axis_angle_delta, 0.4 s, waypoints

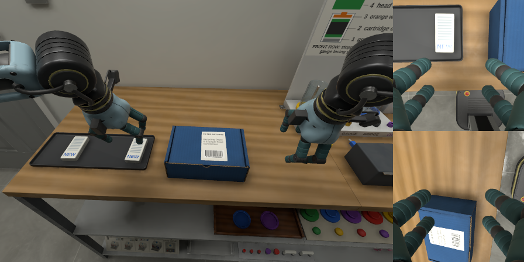R 438 -202 1030, 31 0 -95, -95 0 -31, 60, tips 19 -38 131, 19 38 131, -19 38 131, -19 -38 131. L 448 204 1026, 34 0 -94, 0 -100 0, 60, tips 19 38 131, 19 -38 131, -19 -38 131, -19 38 131. Base. Camera 135 6 1350, 71 5 -70, 7 -100 0

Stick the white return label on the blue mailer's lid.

done
